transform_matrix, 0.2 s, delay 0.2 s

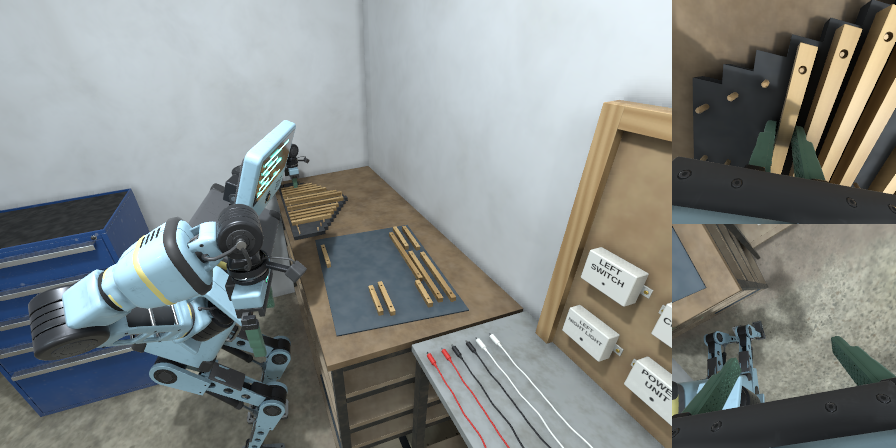R 272 -419 283, 0 0 -100, 0 -100 0, 110. L 217 814 30, 0 0 -100, 22 -97 0, 21. Base. Camera 429 -890 759, -1 87 -50, 100 -4 -8
right matrix: 1.000 -0.001 0.003 0.272 -0.001 -1.000 0.002 -0.419 0.003 -0.002 -1.000 0.283; gripper: 0.110
left matrix: 0.975 0.223 0.004 0.217 0.223 -0.975 0.000 0.814 0.003 0.001 -1.000 0.030; gripper: 0.021
base: 0.000 0.000 0.000

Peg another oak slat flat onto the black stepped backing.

right matrix: 1.000 -0.001 0.003 0.272 -0.001 -1.000 0.001 -0.418 0.003 -0.001 -1.000 0.284
left matrix: 0.975 0.222 0.004 0.217 0.222 -0.975 -0.003 0.814 0.003 0.004 -1.000 0.051
